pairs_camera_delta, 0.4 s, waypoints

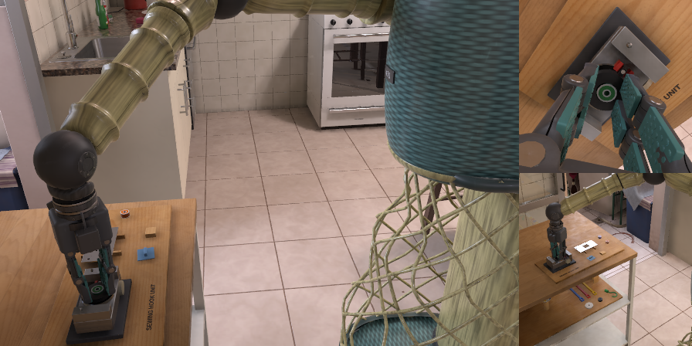R -278 185 805, 2 89 46, 85 -26 46, 26. Camera 1459, -3 -88 -47

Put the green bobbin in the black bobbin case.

position x=-3 y=-22 z=+0 rotation rx=+0.1 ry=+2.2 rz=+1.1 grip=+1
